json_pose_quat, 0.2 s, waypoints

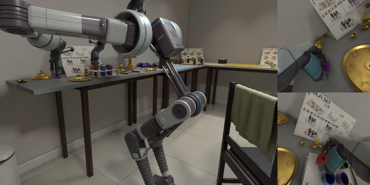R 647 -11 927, 2 1 -100, 94 -33 1, 47, tips 21 23 153, 34 90 155, 9 89 154. L 696 305 867, 2 0 -100, -99 12 -2, 46, tips 21 -23 153, 34 -88 155, 9 -89 155. Base. Camera -550 932 1047, 60 -77 -24, -79 -61 0
{"right": {"position": [0.647, -0.011, 0.927], "rotation": [0.000, 0.815, 0.579, 0.011], "gripper": 0.047, "thumb": [0.021, 0.023, 0.153], "index": [0.034, 0.090, 0.155], "middle": [0.009, 0.089, 0.154]}, "left": {"position": [0.696, 0.305, 0.867], "rotation": [0.008, -0.663, 0.748, -0.007], "gripper": 0.046, "thumb": [0.021, -0.023, 0.153], "index": [0.034, -0.088, 0.155], "middle": [0.009, -0.089, 0.155]}, "base": [0.000, 0.000, 0.000]}

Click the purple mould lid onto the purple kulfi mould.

{"right": {"gripper": 0.056, "thumb": [0.021, 0.018, 0.153], "index": [0.034, 0.097, 0.155], "middle": [0.009, 0.096, 0.154]}, "left": {"position": [0.688, 0.299, 0.887], "rotation": [0.007, -0.667, 0.745, -0.004], "gripper": 0.031, "thumb": [0.022, -0.029, 0.153], "index": [0.034, -0.087, 0.155], "middle": [0.009, -0.087, 0.154]}}
